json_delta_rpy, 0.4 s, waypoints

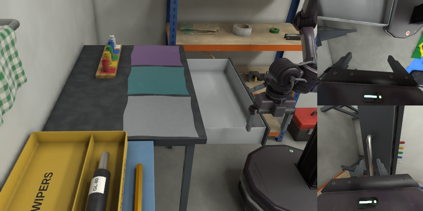R 282 -139 715, 91 -2 -41, 41 -1 91, 36. L 400 258 847, 0 0 -100, -100 0 0, 110. Base. Camera 804 922 1422, -5 -81 -58, -100 5 1

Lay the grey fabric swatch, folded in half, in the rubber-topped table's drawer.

{"right": {"position": {"x": -33.0, "y": 1.2, "z": 17.2}, "rotation": {"roll": 0.0, "pitch": 0.8, "yaw": 0.0}}, "left": {"position": {"x": -0.6, "y": -0.2, "z": 2.3}}}
